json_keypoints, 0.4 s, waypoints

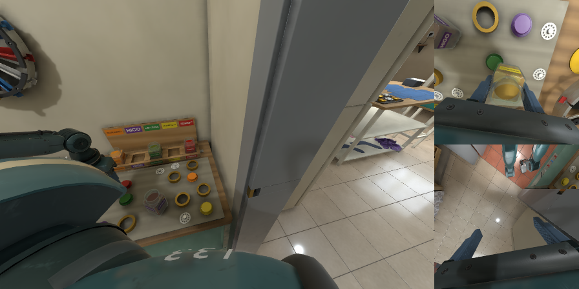R 348 -229 1291, 0 0 -100, 0 100 0, 110. L 191 556 923, -1 0 -100, -58 82 1, 58. Base. Head 29 40. Camera 104 41 1391, 67 36 -64, 48 -88 0
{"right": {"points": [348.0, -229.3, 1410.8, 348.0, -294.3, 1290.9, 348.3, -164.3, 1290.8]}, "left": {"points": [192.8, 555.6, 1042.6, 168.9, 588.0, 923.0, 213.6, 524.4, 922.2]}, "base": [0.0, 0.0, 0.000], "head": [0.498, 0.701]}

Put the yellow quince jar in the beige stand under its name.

{"right": {"points": [348.3, -229.3, 1410.8, 348.3, -294.3, 1290.8, 348.6, -164.3, 1290.8]}, "left": {"points": [326.6, 541.6, 1082.6, 304.6, 569.1, 963.0, 346.4, 515.5, 962.3]}, "base": [0.1, 0.0, 0.000]}
